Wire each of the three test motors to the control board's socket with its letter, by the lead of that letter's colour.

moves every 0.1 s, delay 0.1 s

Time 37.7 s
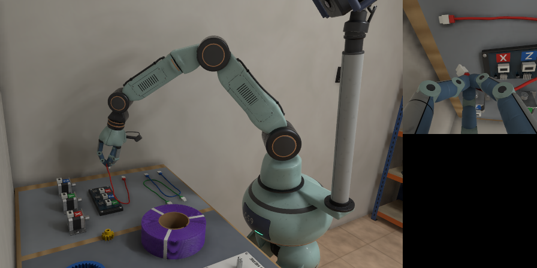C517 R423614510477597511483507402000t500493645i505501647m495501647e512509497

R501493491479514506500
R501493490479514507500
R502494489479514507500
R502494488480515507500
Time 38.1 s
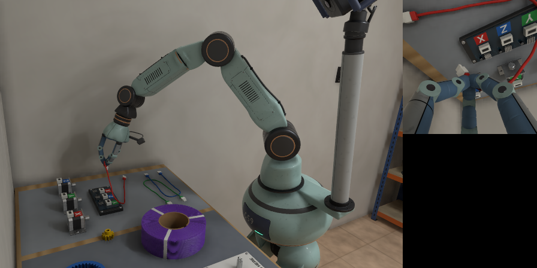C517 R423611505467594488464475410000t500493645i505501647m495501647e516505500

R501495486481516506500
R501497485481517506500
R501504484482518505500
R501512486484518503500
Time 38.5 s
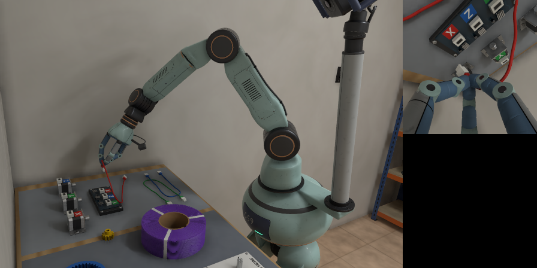C517 R423608498451582471447446435000t500493645i505501647m495501647e520502501

R501516491487516502500
R500515496491512500500
R500509499496507500500
hold
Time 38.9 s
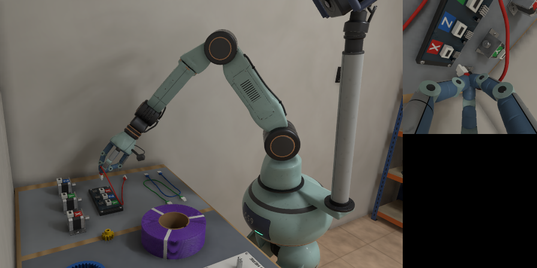C517 R423614495444577469436436457000t500493645i505501647m495501647e518503500

hold
hold
hold
hold
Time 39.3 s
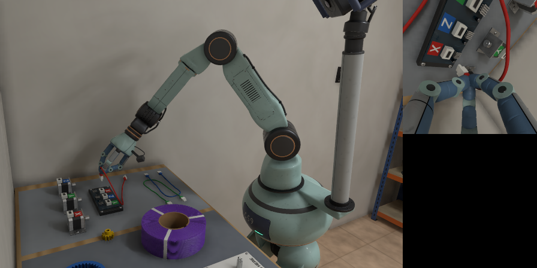C517 R423615495443576470436436458000t500493645i505501647m495501647e518504500

hold
hold
hold
hold
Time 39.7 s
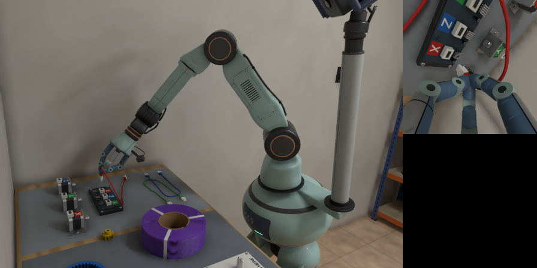C517 R423615495443576470436436458000t500493645i505501647m495501647e518504500

hold
hold
hold
hold
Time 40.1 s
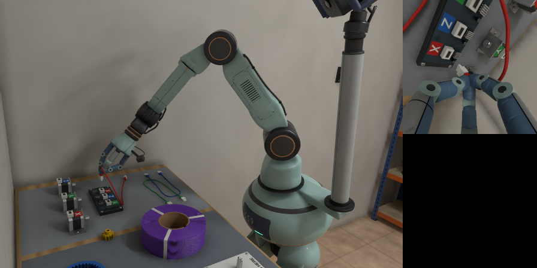C517 R423615495443576470436436458000t500493645i505501647m495501647e518504500

hold
hold
hold
hold
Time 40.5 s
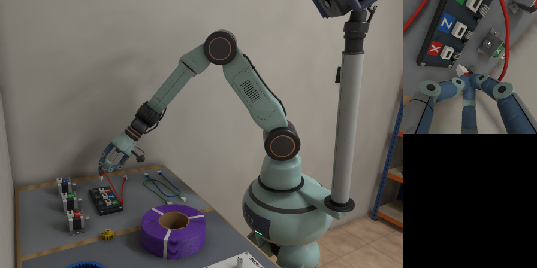C517 R423615495443576470436436458000t500493645i505501647m495501647e518504500

hold
hold
hold
hold
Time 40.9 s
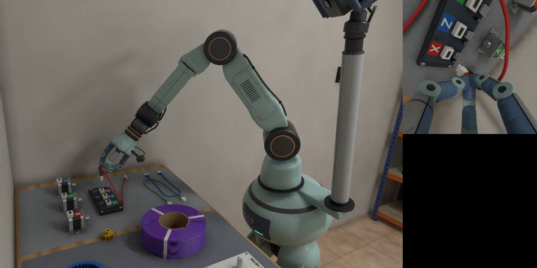C517 R423615495443576470436436458000t500493645i505501647m495501647e518504500

hold
hold
hold
hold
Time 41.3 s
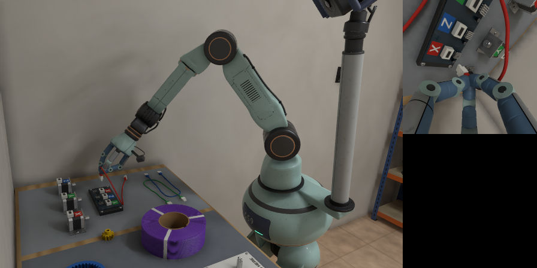C517 R423615495443576470436436458000t500493645i505501647m495501647e518504500

hold
hold
hold
hold
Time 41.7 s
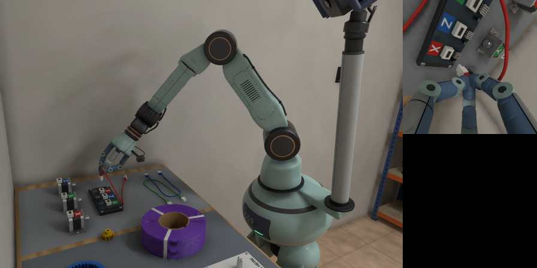C517 R423615495443576470436436458000t500493645i505501647m495501647e518504500

hold
hold
hold
hold
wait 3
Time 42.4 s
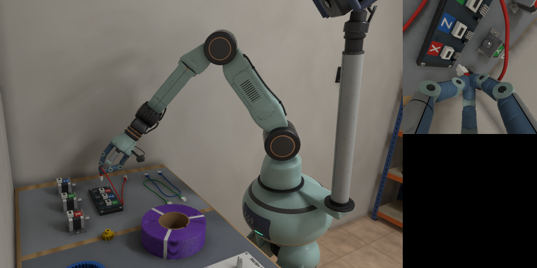C517 R423615495443576470436436458000t500493645i505501647m495502647e518504500

R501507499498504500500
R501513499498509500500
R501514500498510501500
R501512500498509501500
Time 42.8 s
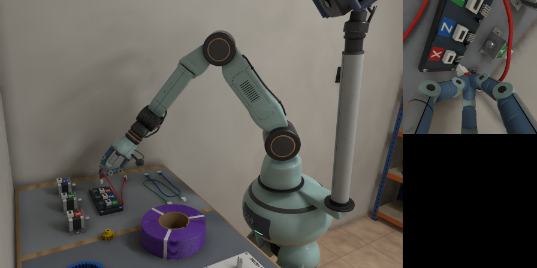C517 R423618494441576473433435464000t500493645i505501647m495502647e517504500

R501510501499508500500
R501508500499505500500
R501505500499503500500
R500502500
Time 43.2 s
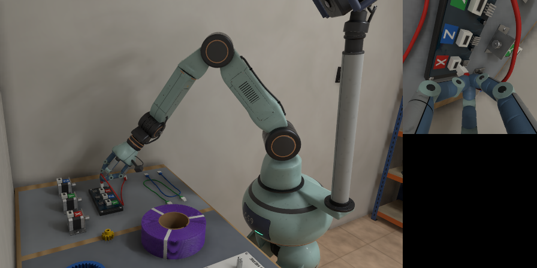C517 R424622495438575477430434472000t500493645i505501647m495502647e515506499

hold
hold
hold
hold
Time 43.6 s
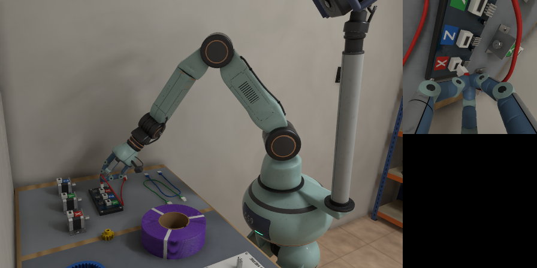C517 R424622495438575477430434473000t500493645i505501647m495502647e515506498

hold
hold
hold
hold
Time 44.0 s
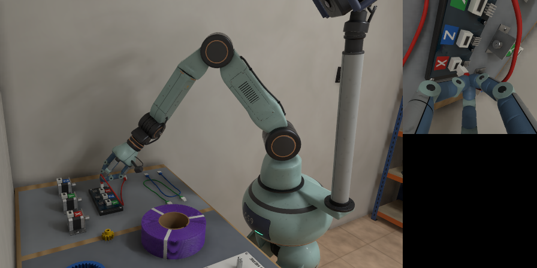C517 R424622495438575477430434473000t500493645i505501647m495502647e515506498

hold
hold
hold
hold
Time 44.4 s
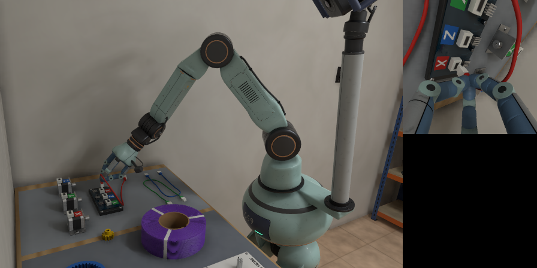C517 R424622495438575477430434473000t500493645i505501647m495502647e515506498

hold
hold
hold
hold
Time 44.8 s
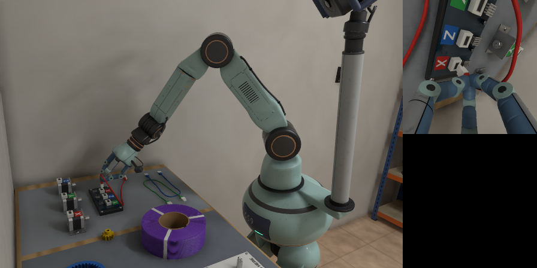C517 R424622495438575477430434473000t500493645i505501647m495502647e515506498

hold
hold
hold
hold
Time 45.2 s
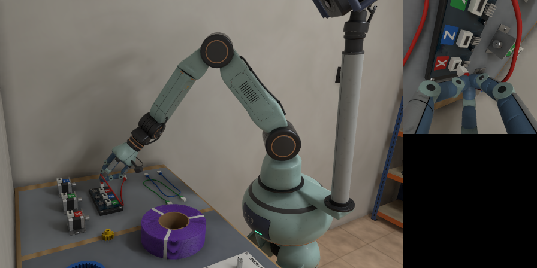C517 R424622495438575477430434473000t500493645i505501647m495502647e515506498

hold
hold
hold
hold
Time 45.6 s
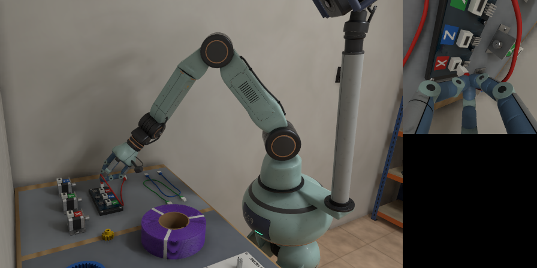C517 R424622495438575477430434473000t500493645i505501647m495502647e515506498

hold
hold
hold
hold
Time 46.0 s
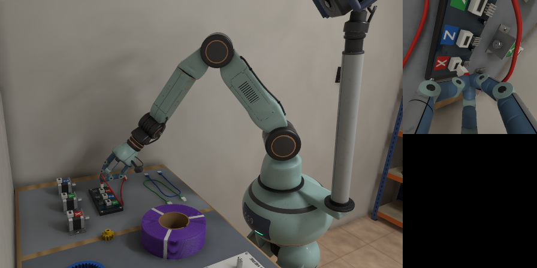C517 R424622495438575477430434473000t500493645i505501647m495502647e515506498

hold
hold
hold
hold
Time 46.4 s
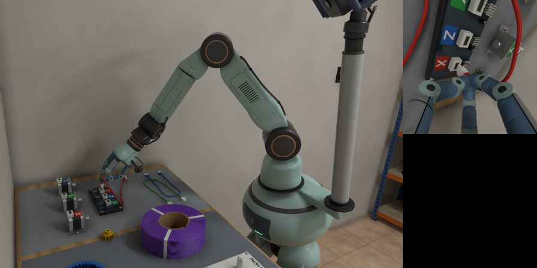C517 R424622495438575477430434473000t500493645i505501647m495502647e515506498

hold
hold
hold
R499501501500499500500
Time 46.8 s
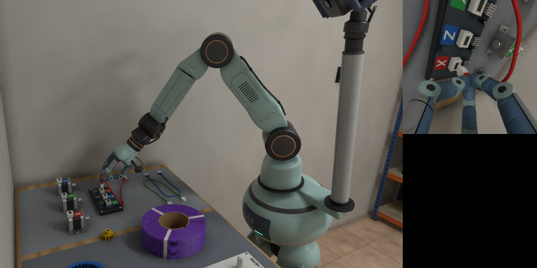C517 R424622495438575477430434473000t500493645i505501647m495502647e515506498

R499503501
hold
hold
hold
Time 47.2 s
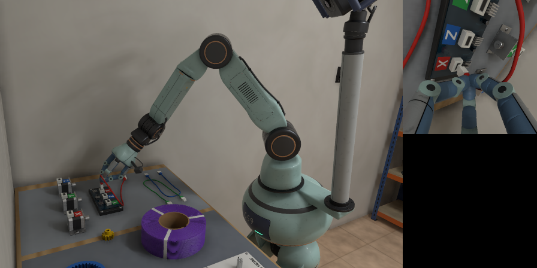C517 R424623495438575477430434472000t500493645i505501647m495502647e514507499

hold
hold
hold
hold
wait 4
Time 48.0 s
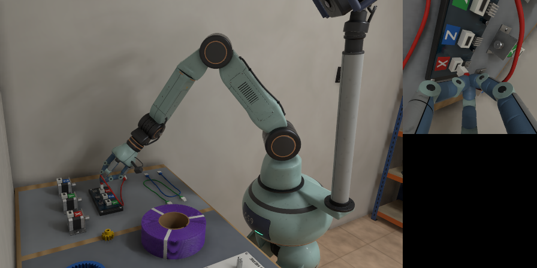C517 R424623495438575477430434472000t500493645i505501647m495502647e514507499

hold
hold
hold
hold
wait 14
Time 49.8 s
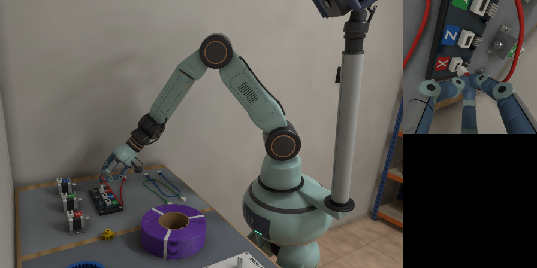C517 R424623495438575477430434472000t500493645i505501647m495502647e514507499

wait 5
R499500500500500499500
R498501501500500498500
R499502501
R500503500
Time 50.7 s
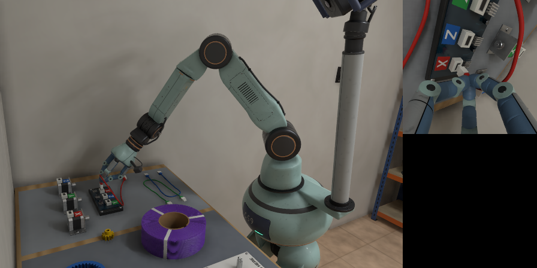C517 R423623495439576477430435472000t500493645i505501647m495502647e514507499

R500505499
R500506500
Rt500531475i459478453m540478454
Rt500528479i462479460m537479461
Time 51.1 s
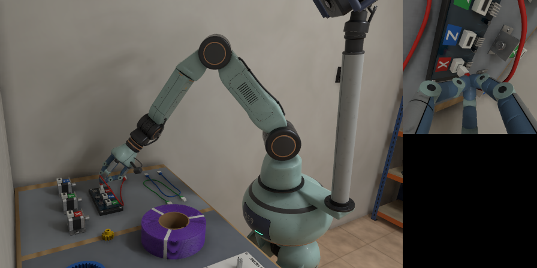C517 R423624495439576477430435472000t500494645i505502647m495502647e513507499

Rt500525483i465481466m534481467
Rt500521486i469483472m531483473
R501505499t500518489i473485477m527485478
R502506499t500514492i477488483m522487484
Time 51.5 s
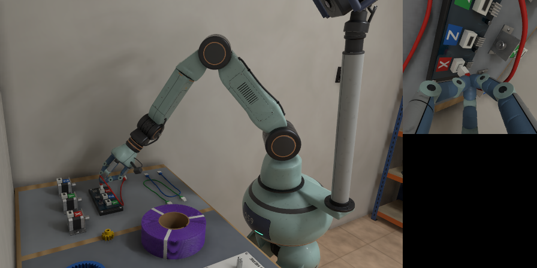C517 R423624495439576477430435472000t500494645i505502647m495503647e513507499

R502508499t500512493i479489485m520488485
R502509499t500513492i478488483m521487484
R502511499t500514492i477487483m522486483
R502511499
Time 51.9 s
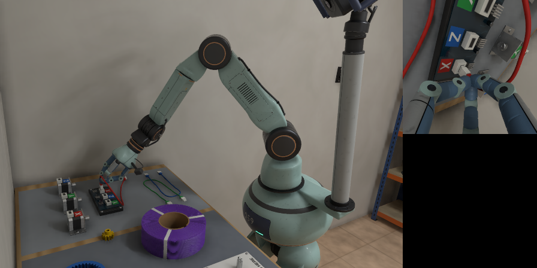C517 R424625495438575477430434472000t500494645i506504648m495505647e513508499

R502512499t500510494i480488486m519486486
Rt500505497i485490490m514489491
Rt500502499i490493494m509491494
Rt500502499
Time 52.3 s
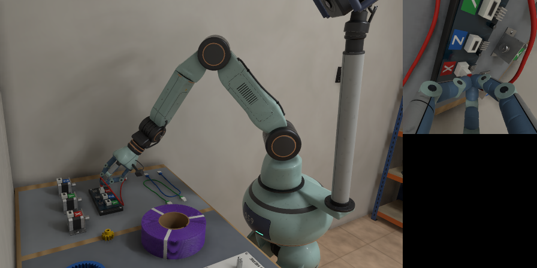C517 R424626495438575477430434472000t500495645i506504648m495506647e513508499

hold
hold
hold
hold
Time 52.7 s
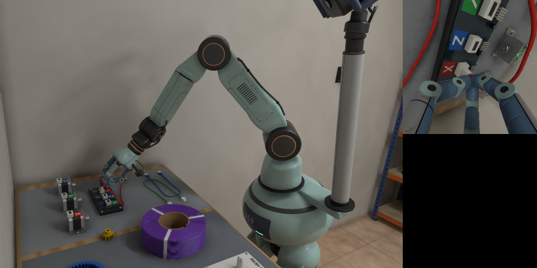C517 R424626495438575477430434472000t500494646i506504648m496507647e513508499

hold
hold
hold
hold
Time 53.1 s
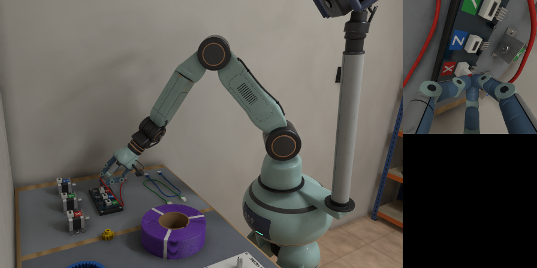C517 R424626495438575477430434472000t500494646i506504648m496507647e513508499

R499503499
R500499500
R500498500
R500498500t500505497i489494493m510492494
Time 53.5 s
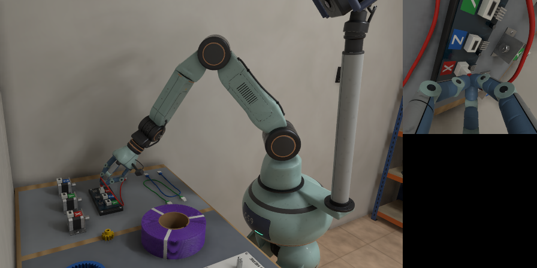C517 R424626495439576477429435472000t500493646i506503648m495505647e513508499

Rt500506497i487494493m511492494
Rt500507497i486493492m512492493
Rt500508496i485493491m513491491
Rt500509495i484493490m514491490
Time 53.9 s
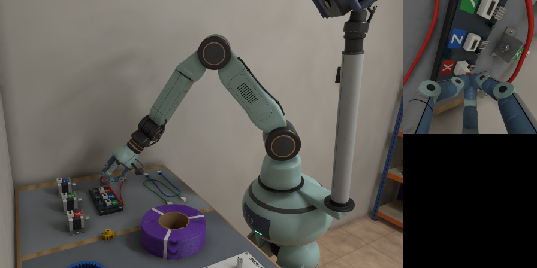C517 R424626495439576477429435472000t500492646i506502648m495504648e513508499

Rt500510495i483492489m515490490
Rt500511494i482491488m516490489
Rt500512494i481491487m517489488
Rt500512493i480490486m518489487
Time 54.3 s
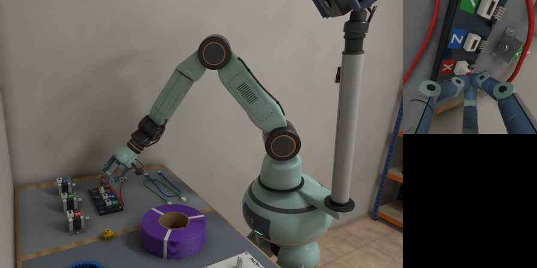C517 R424625496439576477429435472000t500493646i506502648m495503647e513508499

Rt500513493i479490485m519488486
Rt500514492i478489484m520488485
Ri477489483m521487484
Rt500515492
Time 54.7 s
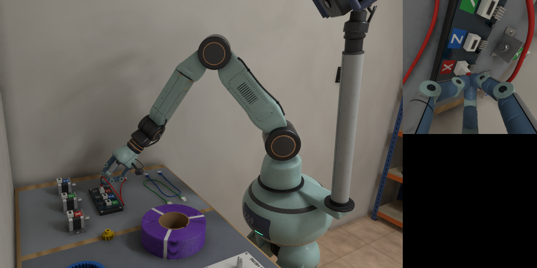C517 R424625495439576477429435472000t500493646i506502648m496503647e513508499

Rt500510494i483492488m515491488
R500501500t500498498i497500495m501499495
Rt500489500i509507498m490505499
Rt500489501i511508499m488506500
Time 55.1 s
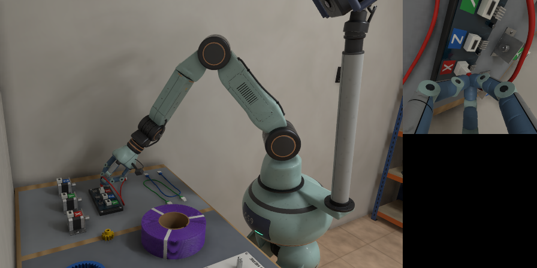C517 R424626495439576477429435472000t500491645i506502646m495504646e513508499

Rt500491502i512509501m487507501
Ri506504501m493504501
R502499500m498501500
R503496501
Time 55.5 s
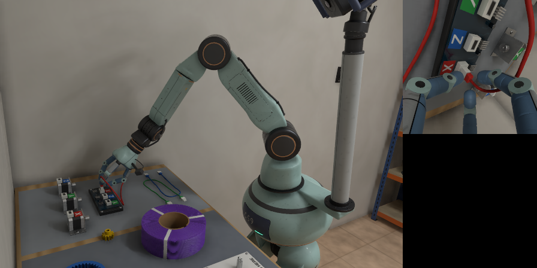C517 R424626495439576477429435472023t500481647i517510646m482510646e513508499

R506492502
R509487503
R512482504
R513478505
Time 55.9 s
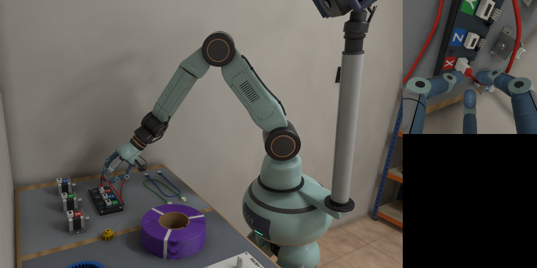C517 R427622496439576477429435472023t500481647i517510646m483510646e516505499

R511478505
R509479504
R505487502
hold
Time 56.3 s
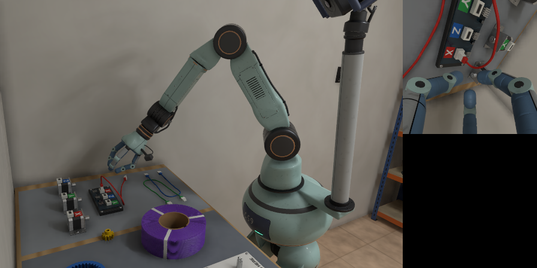C517 R432612498439576477429435472023t500481647i517510646m483510646e525499499

hold
hold
hold
hold
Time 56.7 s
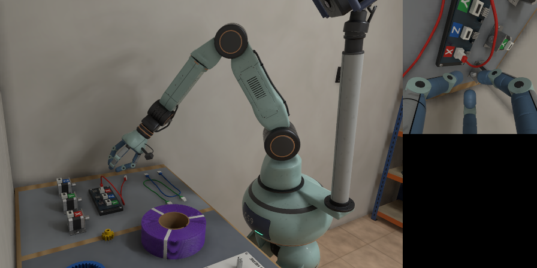C517 R432612498439576477429435472023t500481647i517510646m483510646e526498499

hold
hold
hold
hold
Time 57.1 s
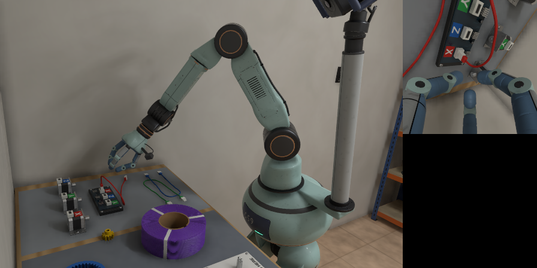C517 R432612498439576477429435472023t500481647i517510646m483510646e526498499

hold
hold
hold
hold
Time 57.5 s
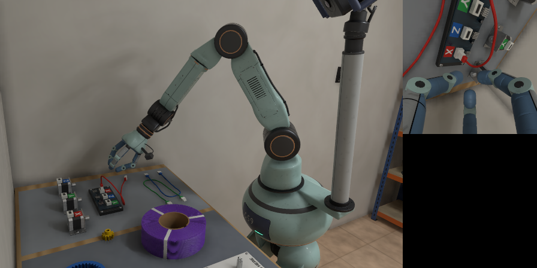C517 R432612498439576477429435472023t500481647i517510646m483510646e526498499

hold
hold
hold
R500499500500499500500
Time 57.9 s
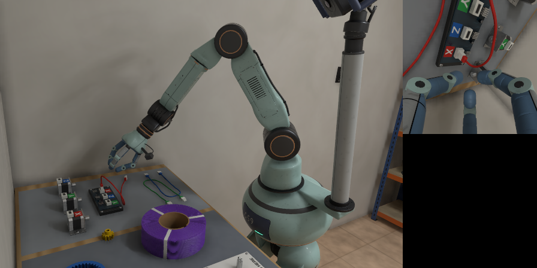C517 R432612498439576477429435472023t500481647i517510646m483510646e526498499

R501497501502497499500
R501495504505495497500
R502497508509491495500
R502499511512488494500
